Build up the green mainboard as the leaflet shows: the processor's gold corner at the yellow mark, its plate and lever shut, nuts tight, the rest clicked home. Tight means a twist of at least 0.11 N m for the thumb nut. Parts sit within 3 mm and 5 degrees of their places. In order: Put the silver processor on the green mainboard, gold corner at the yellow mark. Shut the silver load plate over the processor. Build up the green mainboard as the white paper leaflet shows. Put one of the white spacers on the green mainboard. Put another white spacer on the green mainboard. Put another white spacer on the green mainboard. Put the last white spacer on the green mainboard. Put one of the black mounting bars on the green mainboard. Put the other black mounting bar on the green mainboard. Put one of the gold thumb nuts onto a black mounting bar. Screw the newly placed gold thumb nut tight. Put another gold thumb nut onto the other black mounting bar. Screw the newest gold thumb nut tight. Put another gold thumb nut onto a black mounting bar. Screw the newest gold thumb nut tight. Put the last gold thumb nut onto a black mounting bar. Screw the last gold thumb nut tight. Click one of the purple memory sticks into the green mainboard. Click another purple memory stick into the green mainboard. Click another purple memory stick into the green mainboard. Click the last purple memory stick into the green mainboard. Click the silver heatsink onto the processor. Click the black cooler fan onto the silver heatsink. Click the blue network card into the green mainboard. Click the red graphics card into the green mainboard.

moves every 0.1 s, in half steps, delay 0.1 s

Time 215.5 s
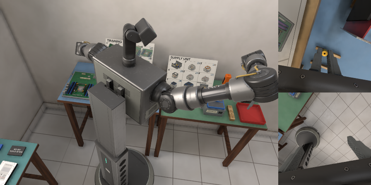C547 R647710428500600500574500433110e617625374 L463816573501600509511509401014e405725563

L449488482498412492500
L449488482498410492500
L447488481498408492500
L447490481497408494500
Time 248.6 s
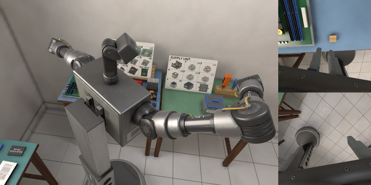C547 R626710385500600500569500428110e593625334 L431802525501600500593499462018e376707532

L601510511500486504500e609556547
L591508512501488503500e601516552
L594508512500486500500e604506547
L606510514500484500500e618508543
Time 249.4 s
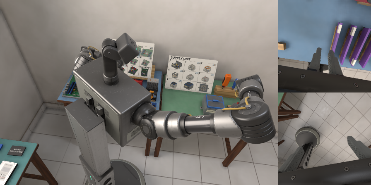C547 R626710385500600500569500428110e593625334 L476807531500600500599500484018e421724547

L520516501e524494506
L504516500e510496503
L500512500e504496502
L500508500e501494503
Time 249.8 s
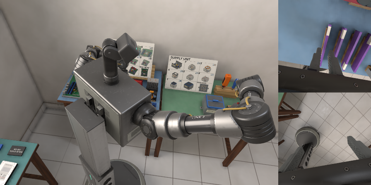C547 R626710385500600500569500428110e593625334 L482811531499600500599501487018e428723549

hold
hold
hold
hold
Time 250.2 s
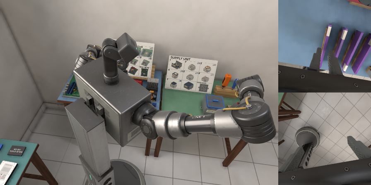C547 R626710385500600500569500428110e593625334 L482812531500600500599500487018e428723549

hold
L500510500
L500522500
L499524497
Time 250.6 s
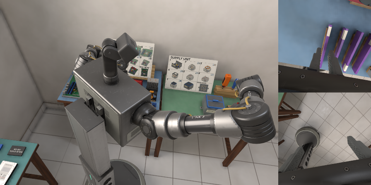C547 R626710385500600500569500428110e593625334 L482813531500600500599500487018e428723549

L500522500
L500518500
L500512500
L500506500
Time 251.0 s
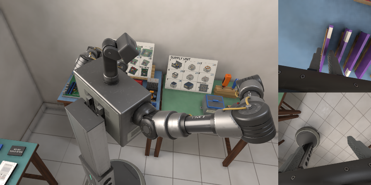C547 R626710385500600500569500428110e593625334 L482818531500600499599500487018e428726548

L500504500
hold
hold
L500500500501500498482
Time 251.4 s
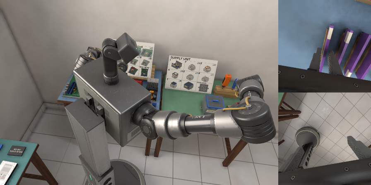C547 R626710385500600500569500428110e593625334 L482819531500600500599500487018e428726547

hold
hold
hold
hold
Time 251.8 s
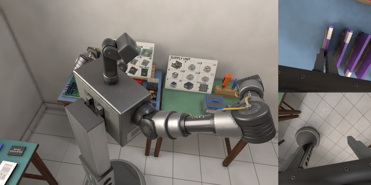C547 R626710385500600500569500428110e593625334 L482819531500600500599500487006e428726547

hold
L500482500
L496466500
L482460504e490466515
L463462510e473454517
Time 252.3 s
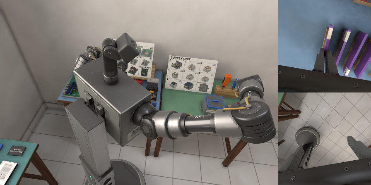C547 R626710385500600500569500428110e593625334 L482815531501600500599499487005e427724548

L430466517e436452509
L398474525
L378482528
L376484529
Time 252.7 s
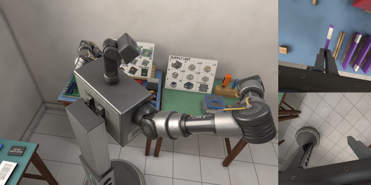C547 R627710385499600500569501428110e593625334 L464808536500600500599500487005e407711549

L372486531
L375490531
L377492530
L382494530
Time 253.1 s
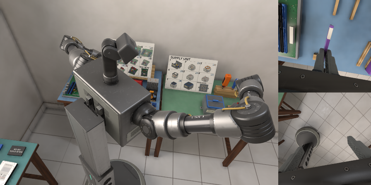C547 R626710385500600500569500428110e593625334 L439805541500600500599500487005e388701543

L393500527
L413506522
L445514514
L471520507499500502500
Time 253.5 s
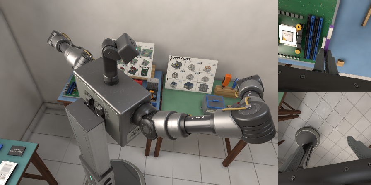C547 R626710385500600500569500428110e593625334 L416805547501600500599499487005e376690536

L487520502
L497516501
L500510500
L500506500
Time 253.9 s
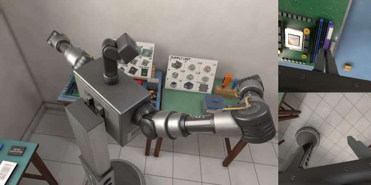C547 R626710385500600500569500428110e593625334 L413809548500600500599500487005e376691536

hold
hold
hold
L501502498
